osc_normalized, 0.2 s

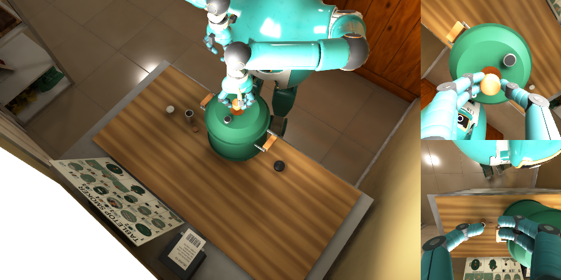R 256 -145 1173, 1 0 -100, 31 95 0, 22, tips 0 -20 130, 12 18 130, -12 19 131. L 426 -29 1174, 0 1 -100, 39 -92 0, 24, tips 0 22 144, 12 -18 146, -12 -21 146. Base. Camera 959 131 2087, -38 -20 -90, -34 94 -6

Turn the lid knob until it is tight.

[0.000, 0.000, 0.000, 0.000, 0.000, 0.000, 0.66, 0.000, 0.000, 0.000, 0.000, 0.000, 0.000, 0.000, 0.000, 0.000, -0.002, -0.002, -0.001, -0.002, -0.005, -0.534, 0.85, 0.000, 0.000, 0.000, 0.000, 0.000, 0.000, 0.000, 0.000, 0.000, 0.000, 0.000, 0.000]
